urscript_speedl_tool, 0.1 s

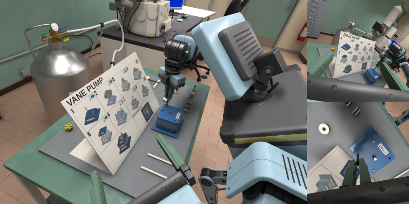R 105 443 610, 0 100 0, 61 0 -79, 9. L -15 257 164, -40 16 90, 85 -32 43, 110. Base. Camera 588, 5 62 78, 100 -9 0

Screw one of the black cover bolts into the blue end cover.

speedl(in_tool([-0.001, 0.000, 0.021, 0.00, 0.00, 0.00]), a=5) # right
rq_move(255) # right
speedl(in_tool([0.000, 0.000, 0.000, 0.00, 0.00, 0.00]), a=5) # left
rq_move(0) # left
set_base([0.000, 0.000, 0.00])
